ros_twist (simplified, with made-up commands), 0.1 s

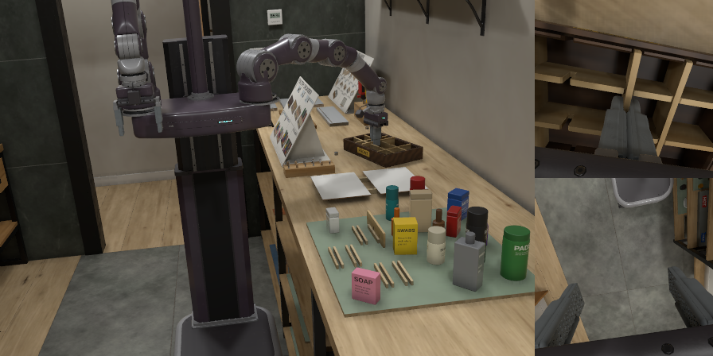R 305 -165 317, 0 0 -100, 0 100 0, 94. L -214 655 47, 0 -1 -100, -94 -33 0, 5. Base. Camera 1865 36 705, -94 8 -34, 11 99 -7

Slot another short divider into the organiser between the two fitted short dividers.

right_twist: {linear: {x: 0.000, y: 0.000, z: 0.000}, angular: {x: 0.00, y: 0.00, z: 0.00}}
right_gripper: {position: 0.094}
left_twist: {linear: {x: -0.002, y: -0.003, z: -0.015}, angular: {x: 0.00, y: 0.00, z: 0.00}}
left_gripper: {position: 0.000}
cmd_vel: {linear: {x: 0.000, y: 0.000}, angular: {z: 0.00}}
